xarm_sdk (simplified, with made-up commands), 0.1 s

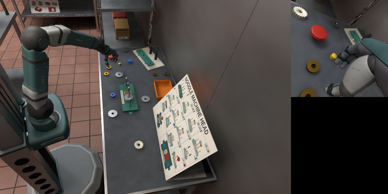R 516 265 79, 0 -1 -100, 87 48 -1, 47, tips 15 16 124, 24 77 126, 7 78 125. Base. Camera 193 -738 883, 36 58 -73, 89 -46 7
arm.set_servo_cartesian([515.7, 265.1, 79.0, -179.6, 0.3, 119.0])
arm.set_gripper_position(415)
arm.move_thumb(15.3, 15.9, 124.2)
arm.move_index(23.8, 77.5, 125.7)
arm.move_middle(6.6, 78.1, 125.2)
base.move(0.0, 0.0, 0.0)

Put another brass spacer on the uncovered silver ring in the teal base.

arm.set_servo_cartesian([514.1, 299.4, 57.8, -180.2, -0.1, 121.9])
arm.move_thumb(15.4, 16.5, 124.3)
arm.move_index(23.8, 77.5, 125.2)
arm.move_middle(6.6, 78.3, 125.3)
